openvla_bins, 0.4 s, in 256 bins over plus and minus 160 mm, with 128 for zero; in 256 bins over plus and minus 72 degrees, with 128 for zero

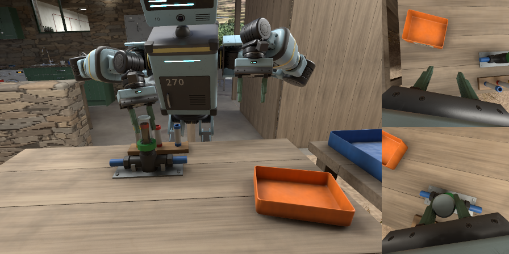R -139 3 635, 26 96 -6, -87 21 -44, 39. L 189 -89 652, -7 100 -1, -97 -6 24, 58. Camera 380, -3 -93 -36

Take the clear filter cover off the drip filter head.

128 122 126 128 128 128 69 128 128 128 128 128 128 134
